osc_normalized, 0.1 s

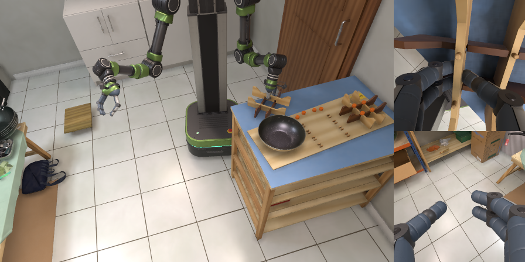R 645 -526 267, 79 -20 -57, -25 -97 0, 32, tips 0 -25 146, 12 24 147, -12 24 147. L 396 344 65, -14 10 -98, 84 -51 -17, 3, tips 0 9 145, 12 -11 146, -12 -10 146. Base. Camera 1598 -10 1206, -65 -6 -76, 1 100 -8

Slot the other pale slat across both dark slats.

[0.000, 0.000, 0.000, 0.000, 0.000, 0.000, 0.49, 0.000, 0.000, 0.000, 0.000, 0.000, 0.000, 0.000, 0.000, 0.000, 0.003, 0.003, -0.023, 0.000, 0.000, 0.000, 1.00, 0.000, 0.000, 0.000, 0.000, 0.000, 0.000, 0.000, 0.000, 0.000, 0.000, 0.000, 0.000]
